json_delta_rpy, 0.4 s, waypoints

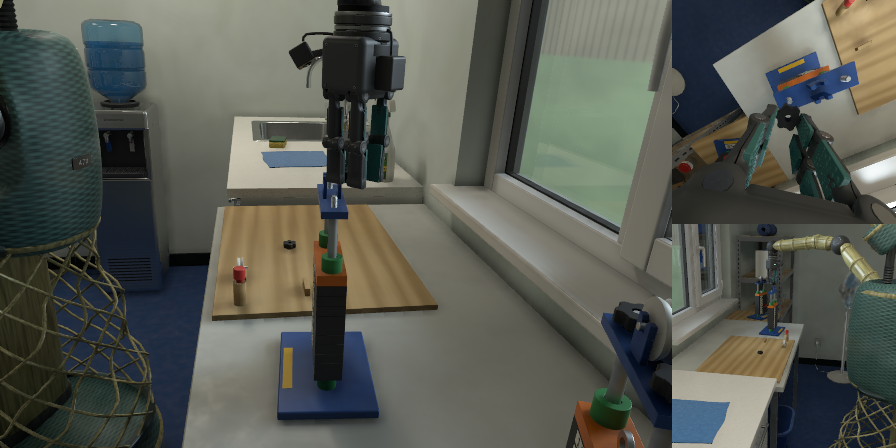R 940 -390 346, 1 0 -100, 34 94 0, 28. Base. Camera 1065 -971 494, -23 91 -35, 97 26 4

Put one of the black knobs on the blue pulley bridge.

{"arm": {"position": {"x": -11.1, "y": 3.6, "z": -19.8}, "rotation": {"roll": 0.1, "pitch": 0.0, "yaw": 0.0}, "grip": 0.15}}
